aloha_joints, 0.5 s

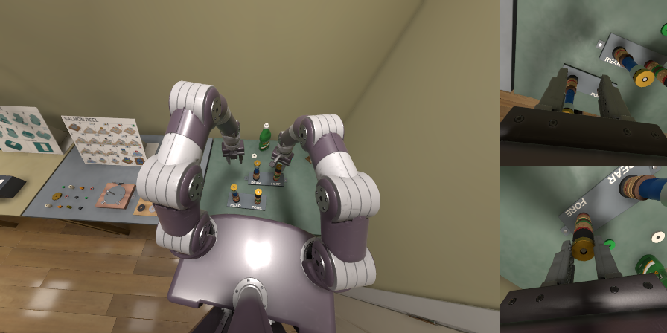R joints -18 45 29 75 0 31 36, 485 -55 159, 0 0 -100, 31 95 0, 31. L joints -3 22 36 94 0 28 -160, 435 168 229, 0 0 -100, 30 -96 0, 46. Torso joints 871. Base. Camera 10 13 912, 51 10 -86, 18 -98 0
[-0.056, 0.387, 0.628, 1.633, 0.001, 0.488, -2.786, 0.49, -0.308, 0.780, 0.512, 1.311, -0.008, 0.535, 0.635, 0.33, 0.871, 0.000, 0.000, 0.000]

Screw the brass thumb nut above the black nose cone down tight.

[-0.056, 0.386, 0.628, 1.633, 0.002, 0.488, -2.786, 0.49, -0.309, 0.777, 0.516, 1.314, -0.009, 0.525, 1.767, 0.29, 0.871, 0.000, 0.000, 0.000]
